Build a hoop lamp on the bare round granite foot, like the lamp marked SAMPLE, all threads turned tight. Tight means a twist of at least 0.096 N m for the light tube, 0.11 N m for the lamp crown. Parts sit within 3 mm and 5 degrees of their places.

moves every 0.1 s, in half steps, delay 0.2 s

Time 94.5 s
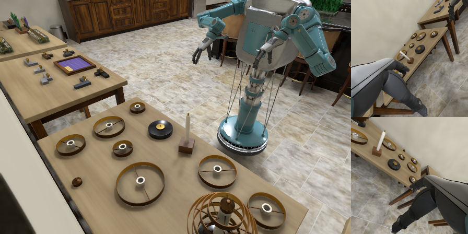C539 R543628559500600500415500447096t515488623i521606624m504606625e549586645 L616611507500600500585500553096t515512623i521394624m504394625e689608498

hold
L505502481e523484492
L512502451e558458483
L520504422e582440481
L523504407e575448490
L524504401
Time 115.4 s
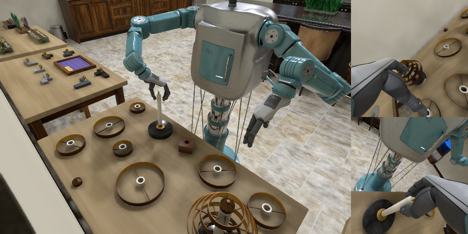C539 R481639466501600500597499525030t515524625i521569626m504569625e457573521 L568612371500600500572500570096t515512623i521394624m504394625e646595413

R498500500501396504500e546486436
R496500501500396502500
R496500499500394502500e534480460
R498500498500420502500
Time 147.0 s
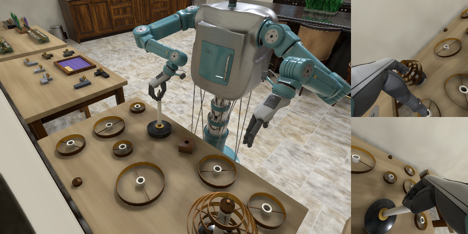C539 R479640465499600499403499476000t520543622i520553624m504555624e457583526 L568613371500600500572500570096t515512623i521395624m504394625e646595413

R501504504t495479503i501516502m500512501 L437544571510498515500t500490502i500506501m500503500
R500502502502496500500t495479502m500510501 L431546574510498515500t500504499i500498499
R498500500502496500500t498491500 L431548574510500515500t500504499
R496500499502496500500t500499500m500503500 L433548574511500516500
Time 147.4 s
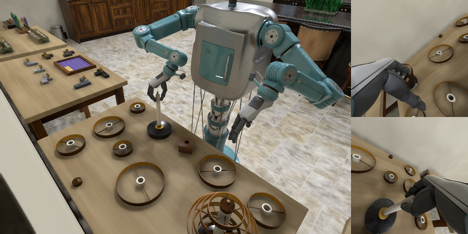C539 R479641465500600500403500476027t516526624i521569626m504567625e457583527 L556621385491599507571501570087t515502626i521402626m504399625e640606416

R496498499500496500500 L433550576513500516500
R496498499500494500500 L433548576512500514500
R496498499 L433548574510498515500
R496500499500496498500t500501500 L431548574510498515500
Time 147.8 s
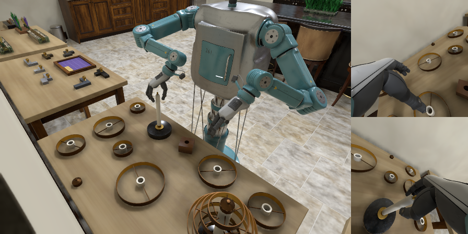C539 R479641465500600500404500473035t515521624i521571626m504571625e456583527 L543630399481597515571503571093t515507625i521399625m504399625e635615421

R498500498500492498500 L433548574510500515500
R500500498500462500500 L433548574511500516500
R500500500500428500500e472472555 L433548574511498516500
R500500502500412500500 L431548576512498514500
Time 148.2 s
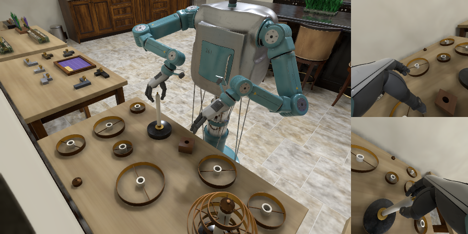C539 R478640465501600500406501466033t515523624i521571626m504571625e455581531 L526642417470593523570505572094t515508624i521399625m504399625e624628433

R500498502500408500500 L431548576512500514500
R502498500500408500500e481468570 L433550574510500515500
R502500500500408498500 L435550573510498515500
R500500500500410498500 L435548573511498516500
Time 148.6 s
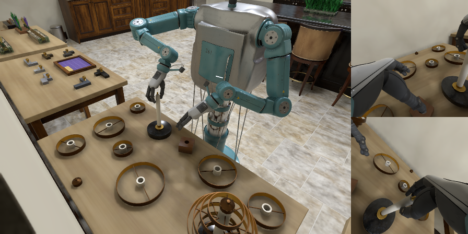C539 R478640465500600501438501422033t515523624i521571626m504571625e450577542 L513650432461587530569506573094t515508624i521399625m504399625e617635443

R500500500500416498500e494458523 L435548571510500515500e466516550
R500498498498446498500 L441542562508500513500e471506521
L453532550508500511500e476500502
L474518528e488500498
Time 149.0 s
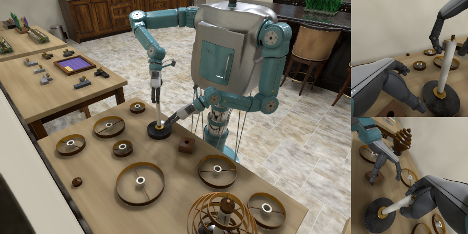C539 R478640465500600501503501400033t515523624i521571626m504571625e448567551 L497662450451579537567507573094t515508624i521399625m504399625e608639457

R500502502500500500500 Le496500499
hold
R500500500
hold
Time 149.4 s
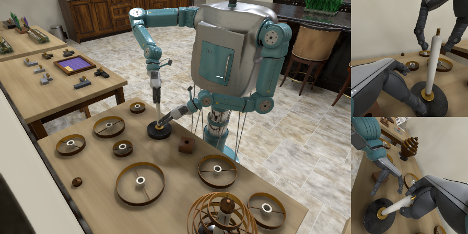C539 R478640465500600500507500400033t515523624i521571626m504571625e448567551 L492665455448576539567508574094t515508624i521399625m504399625e606639457

R502500500t500505500i500494500m500495500 L493512505
R504500499 L476532516500498502500
R506500499t500505500i500493500m500495500 L462552526
R504500499500502500500t500504500i500493500m500495500 L455562534
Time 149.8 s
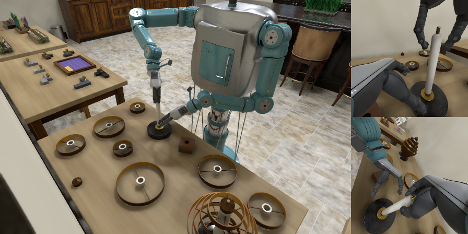C539 R479640465500600500507500400028t515525624i521568626m504569625e448567551 L491667456448576539567508574094t515508624i521399625m504399625e606639457

Rt500504500i500494500m500495500 L457562533
Rt500499500i500493499m500495500 L464556528
Ri500498499m500495500 L475546518e467496511
R500500498500502500500m500495500 L487536508e481496493
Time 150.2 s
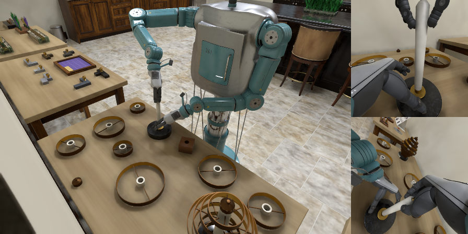C539 R479640465500600500506500400018t515528625i522560626m504562625e448568551 L481681463448576539567508574094t515508624i521399625m504399625e595640466

Rm500495500 L496524503e490498489
Rt500505499i499497499m500499499 L500512500e497500494
Rt501513497i499493498m500498498
R498500502500502500500t502519494i499489496m501496497
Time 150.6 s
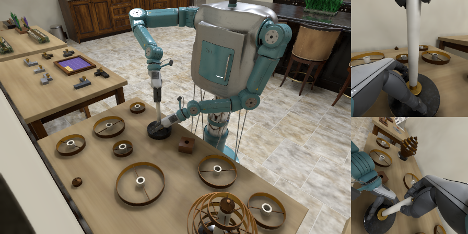C539 R479640464500600500505500400018t515526625i522559625m504558626e448568551 L479685464447576539566508574095t516509624i521399625m504399625e593639465

Rt502515496i499491497 Lt498498500
Ri499490497
Rm500495498
Lm499500500
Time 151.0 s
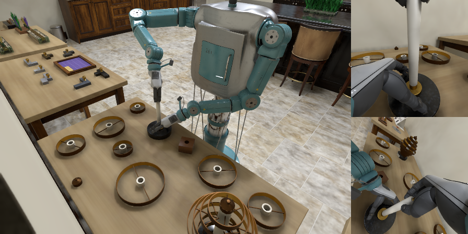C539 R479640465500600500504500400015t515529624i521559625m504559625e448568551 L479685464447576539567508574095t516509624i521399625m505399625e593639464

Lt497497501
hold
Lm499500500
R498500500
Lt497497500m499500500
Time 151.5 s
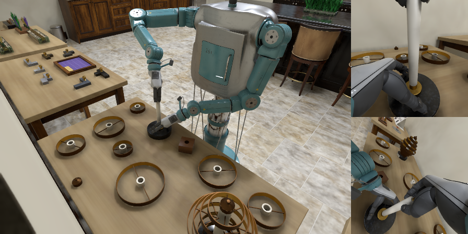C539 R479640465500600500504500400015t515529624i521558625m504559625e448568551 L479685464448576539567508574095t516509624i521399625m504399625e593639464

hold
hold
L500508502t497496501m499500500
hold
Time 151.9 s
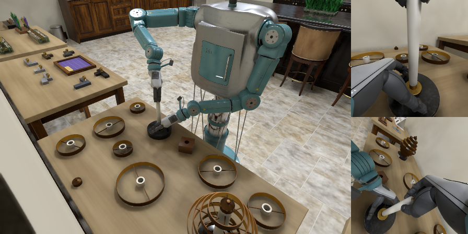C539 R479640465500600500504500400015t515529624i521558625m504559625e448568551 L479685464448576539567508574095t516509624i521399625m504398625e593639464

hold
R496500501500508500500 Lt497496501m499501501
R496502501500516500500
R496502501500526500500 Lt497496501
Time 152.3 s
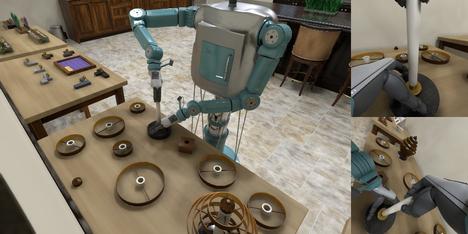C539 R479640465500600500504500400015t515529624i521559625m504559625e448568551 L479685464448576539567508574095t515508624i521399625m504398625e592639464

R496502501500534500500t502516496i500489496
R496502501500538500500t502518495i500488495m500494498
R494502501500540500500t504520494i499487495m500493497
R494502501500540500500e505510479
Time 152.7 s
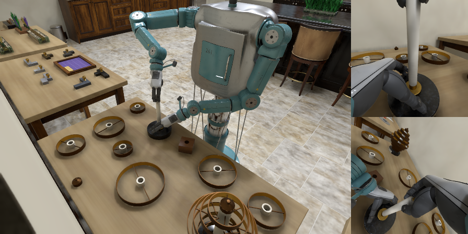C539 R479640465500600500484500401014t513529624i522558625m504559625e448571551 L479685464447576539566508574095t515508624i521399625m504398626e593639465

R494502501500540502500 Lm500501500
R494502501502540502500t508519494 Lt497496500
R494502501502538500500
R492502503500524500500 Lm500502500
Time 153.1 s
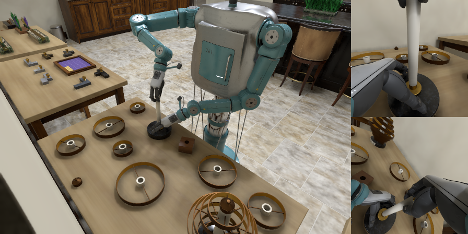C539 R479640464500600500454500411013t510530624i522556625m503560625e449575545 L479685464447575539567508574095t515508624i521399625m504398626e592639465

Rt511520494m501491497
R494502503
Rt513520494m501491496 Lt497496501
hold
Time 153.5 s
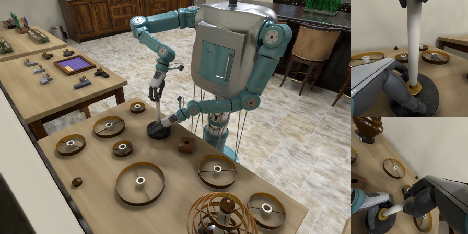C539 R479640464500600500446500416012t509531624i522556625m504560626e450576544 L479685464448576540567507574094t515507624i521399625m504399625e592639464

Rt510515496i499492497m501493497 L504504499m499501500
Rt503505499i499497499m500498499 L516482489
Rt498500500i500501500m500501500 L529454479
Rt496498500m500501500 L540428471t501501500m500499500
Ri500502500m500501500 L547418464500500500500t503503500
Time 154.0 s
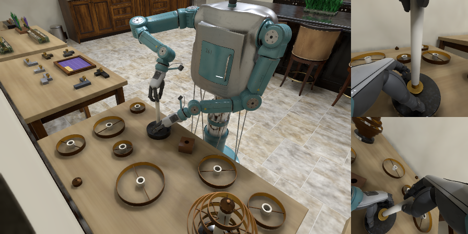C539 R479640464500600500446500416014t512530624i522557625m504562626e450576544 L482681462448576539566508574090t512504625i521399625m503400625e596639462

R496502503502500500500t498498500i500502500m500502500 L551420453502500498500
R496498503t500495500i500508500m500506500 L554426445504500497500e548486433
R498468502t502490500i500516500m500512499 L557434438504500497500
R497438505t504491500i499518499 L558438434504500497500t500501500
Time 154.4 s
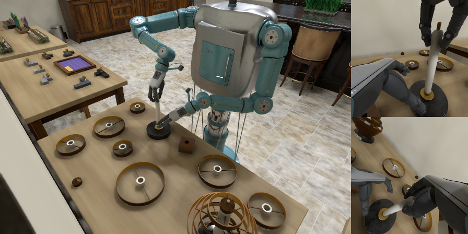C539 R478640465500600500446501416021t510527624i522561625m504565626e450576544 L493664452448576539566506575093t515507625i521399625m504399625e607638452

R483440523497502496500t504495500i499510500m500506500e490462540 L558440432504502497500
R465464544494504491500i499502500e488474579 L558442430504502497500
R450506565492506487500t502500500e494498610 L556444430504500497500
R441542574489508484500 L554448433504500497500
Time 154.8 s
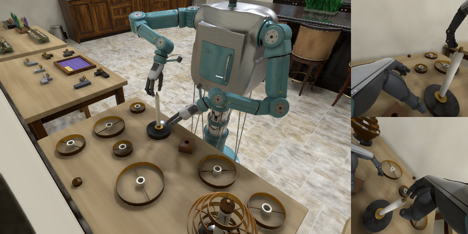C539 R475630469503600498444500417041t514519624i521576625m504575626e448569553 L505651438450576541567503575094t515508624i521399625m504399625e618632437

R438560579489508484500i500499500 L549454439504500497500
R437564577490508485500 L541464451
R439566577488508486500 L522480472
R439568577487508484500 L507494491
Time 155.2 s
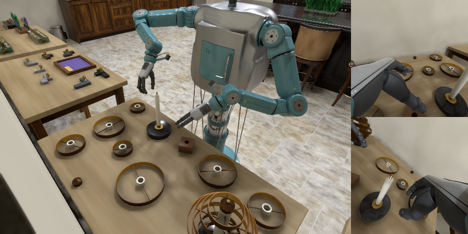C539 R463640485514598490440500420041t515519624i521575625m504575626e451574578 L516641425451576543566501575094t515508624i521399625m504399625e627623427

R441568576487508484500
R441566574488508486500 L500500500
R441566574488508486500
R443564572490508485500
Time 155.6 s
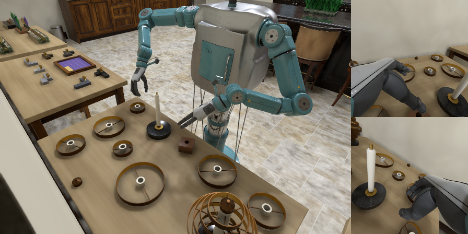C539 R451654501524595480435500424040t515519624i521574625m504575626e458575594 L517640424451576543566501575094t515508624i521399625m504399625e628622426

R453554560490508487500
R464540542491506491500
R469534535493504493500
R465532536493504495500
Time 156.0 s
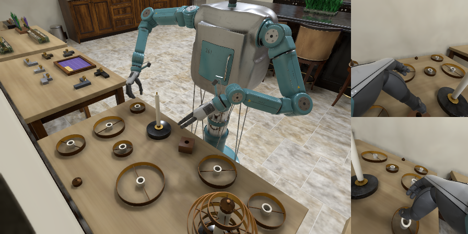C539 R442665513531591472432501427040t515519624i521574625m504575626e459575596 L517640424451576543566501575094t515508624i521399625m504399625e628622426

R463536547493506493500e485500472
R469540548494506491500e496518486
R483526531
hold
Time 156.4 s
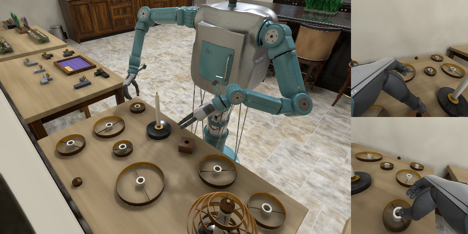C539 R435672521534587465429500430040t515519624i521574625m504575626e455572590 L517640424451576543566500575094t515508624i521399625m504399625e628622426

hold
hold
hold
hold
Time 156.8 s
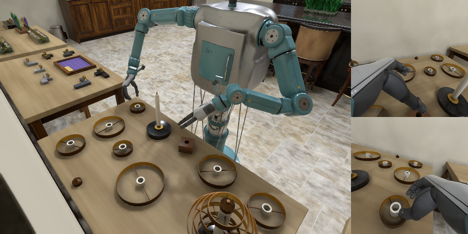C539 R433674523535587465428500430040t515519624i521574625m504575626e455574589 L517640424451576543566501575094t515508624i521399625m504399625e628622426

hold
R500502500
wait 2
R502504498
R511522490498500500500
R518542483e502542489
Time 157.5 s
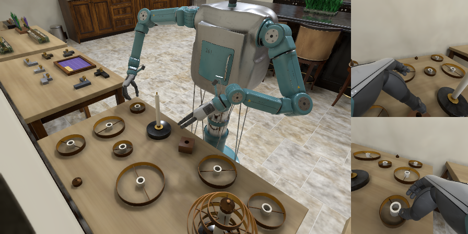C539 R433674523535587465428500430040t515519624i521574625m504575626e455574589 L517640424451576543566501575094t515508624i521399625m504399625e628622426

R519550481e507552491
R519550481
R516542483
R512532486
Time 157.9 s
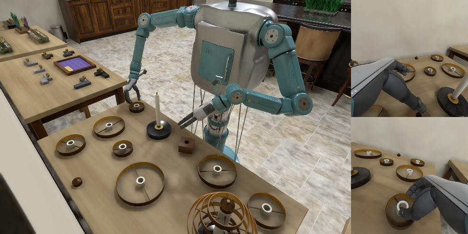C539 R436682520535586464429500430040t515519624i521574625m504575626e456581587 L517640424451576543566501575094t515508624i521399625m504399625e628622426

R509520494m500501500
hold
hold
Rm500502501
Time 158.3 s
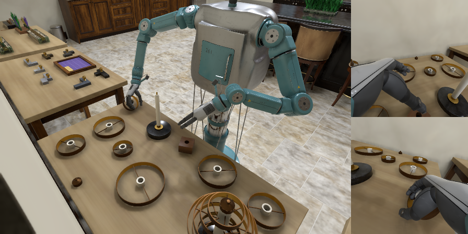C539 R439688517535587464428499430040t515519624i521574625m504573624e457587585 L517640424451576543566501575094t515508624i521399625m504399625e628622426

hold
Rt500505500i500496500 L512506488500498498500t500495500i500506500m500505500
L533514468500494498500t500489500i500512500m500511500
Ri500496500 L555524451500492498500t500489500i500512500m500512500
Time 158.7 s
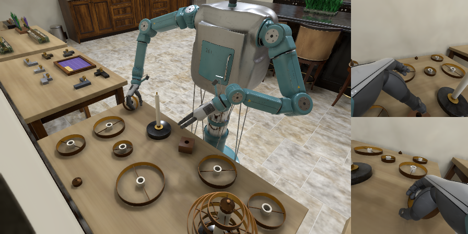C539 R439688517534587464428499430040t515519624i521574625m504573624e457587585 L517640424451576543566501575094t515508624i521399625m504399625e628622426

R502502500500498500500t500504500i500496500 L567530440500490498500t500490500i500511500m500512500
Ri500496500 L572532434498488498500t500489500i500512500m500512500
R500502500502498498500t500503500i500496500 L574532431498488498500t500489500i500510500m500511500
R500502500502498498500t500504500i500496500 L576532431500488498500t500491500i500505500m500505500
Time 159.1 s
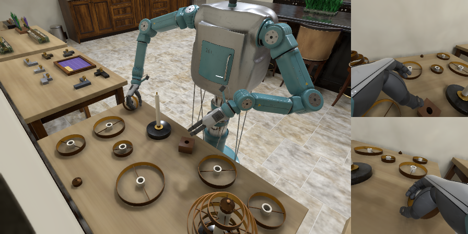C539 R439688517534587464429499430031t515525624i521569625m504573624e457587585 L529646413450577539561500579066t515495625i521414626m504413625e642614425

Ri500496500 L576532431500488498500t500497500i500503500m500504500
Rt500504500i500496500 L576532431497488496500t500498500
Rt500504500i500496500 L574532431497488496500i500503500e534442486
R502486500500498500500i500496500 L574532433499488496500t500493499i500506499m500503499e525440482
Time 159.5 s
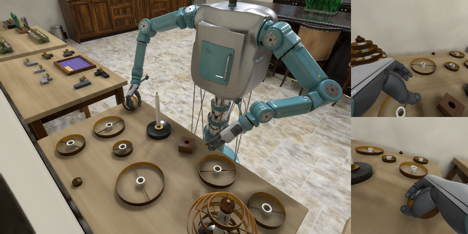C539 R439688517535587464429499429025t515529624i521564625m504573624e456587584 L545652397447578534554500584049t515485625i521422626m504422625e653603424

R502456500t500503500i500496500 L574532433500488498500t500499500i500499500m501500500e517444481
R503434495t500503500i500496500 L569530438498490498500i500498500m500499500e509450480
R509432491t500503500i500496500 L556524448498492498500e501458480
R512438486t500503500i500496500 L548520456500492498500t500501500e497464480
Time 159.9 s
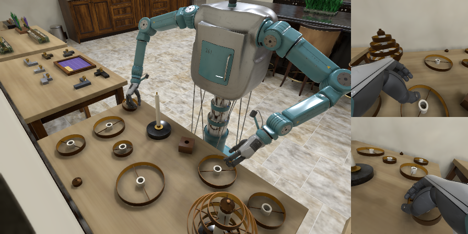C539 R439684517535587465430499429020t515532624i521560625m504575625e456584586 L558658385446579530548500588042t515482624i521426625m504424625e657593421

R513440482500498500500t500503500i500496500 L546520458500492498500e494480489
R517438477t499503500i500495500 L548520456499492496500e503508506
R520434474500498500500t499503500i500495500 L551522453500492498500e508536523
R522430472502498500500t500504500 L557524450500492498500e507550531
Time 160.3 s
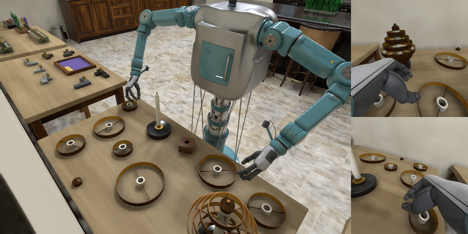C539 R441669514535587465430499428013t516536624i521554625m504575625e458574594 L571664373445580525542500591046t515484625i521423625m504422625e657587418

R525420466 L565528441498490498500e501554532
R528412461500498500500t500504500 L573530436497488496500e490556526
R531408456500496502500e511486520 L574532433499488496500e478554516
R533408454t500505498i499496498m500497499e511500518 L571530436499490496500e470544505
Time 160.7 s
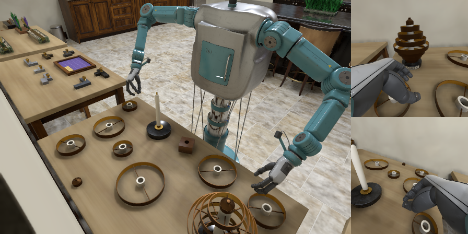C539 R446653508535587466431500428009t515539624i521551626m504575625e459566597 L583669361445581521535500594046t515484625i521423625m504422625e657598425

R539414451t500503500i500499500m500497500e503502504 L560526446500490498500e469532495
R541418443500498500500m500495500e490494485 L548520458498492498500e472522492
R546428436500496502500m500496501 L526512475
R552436431m500495500 L507504493500498498500
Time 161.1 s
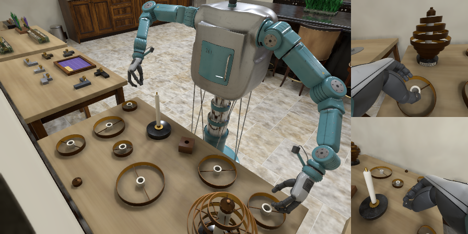C539 R454634498535588467432499426006t515541625i521552626m504572625e460566598 L597675348445582517528499596046t515484625i521423625m504422625e650606425

R555448424500498500500m500495500 L500500500
R558460420500498500500m500494500 L500500500
R560474417500498502500m500495500
R558486422m500495500e474486399
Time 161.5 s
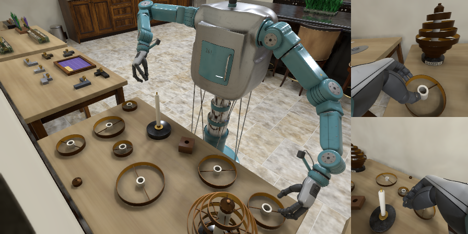C539 R465621482535588469434499425003t515541625i522552626m504566625e453562584 L599676347445582516527500596046t515484625i521423625m504422625e650606424

R554494431500498500500m500494500
R540498447m500495500
R522500472m500494500
Rm500494500
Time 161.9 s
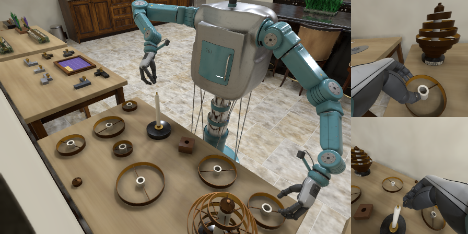C539 R476619467535589470435499424000t514541625i522552626m504559626e448560565 L599676346445582516527500596046t515484625i521423625m504422625e650606424

R500500500m500494500
Rt501504499i499497499m500499500
Rt501505498m500500499
hold
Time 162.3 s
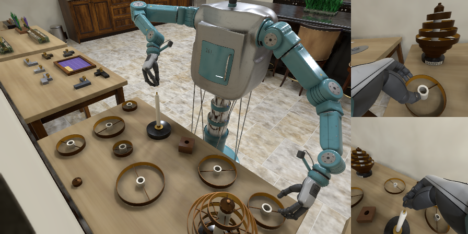C539 R478619465535589469435499424000t514541625i521552626m504553626e448560563 L599676347445582516527500596046t515484625i521423625m504422625e650606424

hold
Rt501505499i500496499
R493506507t501504499i500497499m500501500
R478522526500504500500t501495500i500506501m500508501
R463538545500508500500t501483500i501517500m500514500
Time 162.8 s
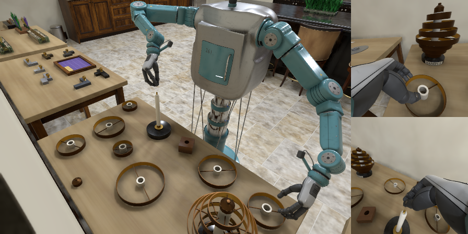C539 R478619465535589469435499424000t514542625i521552626m504553625e448561564 L599676347445582516527500596046t515484625i521423625m504422625e650606424

R451548559500512500500t502483500i501522500m500518500
R445554564498512498500t500482500i500518499m500514500
R444556566498512498500i499510499e520520574
R442558568500514500500e521512566
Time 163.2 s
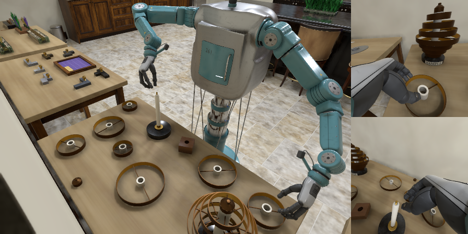C539 R469627474533589467430499428026t516528625i522568626m504569625e451567578 L599676347445582516527500596046t515484625i521423625m504422625e650606424

R442556566500514500500i500501499
R444556566500512500500
R444556566500512500500
R444556568500512498500
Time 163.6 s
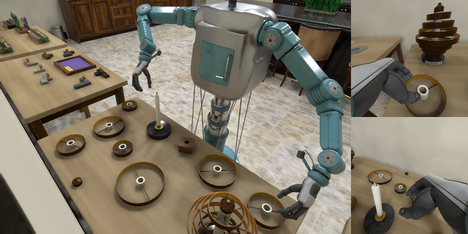C539 R457639488530588463424499435039t515520625i521574625m504574625e455570591 L599676347445582516527500596046t515484625i521423625m504422625e650607424

R444556566500514498500
R442556566500514500500
R442556566498512500500
R444556566498512500500
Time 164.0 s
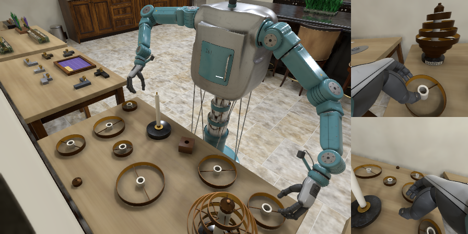C539 R445651503527588460418500443040t515519625i521574625m504574625e460572598 L599676347445582516527500596046t515484625i521423625m504422625e650607424

R444556566500514500500
R447552561500514500500
R456544552500510500500
R466536542500508500500
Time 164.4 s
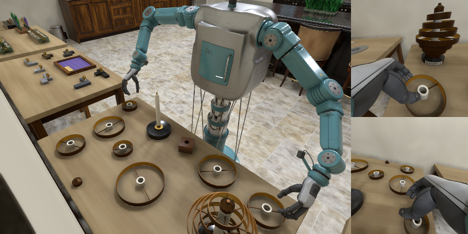C539 R433663517524587457413499451040t515519625i521574625m504574625e462575601 L599676347445582516527500596046t515484625i521423625m504422625e650607424

R469534535500508500500
R471532535500506500500
R471530535500506500500
R477524530498506500500
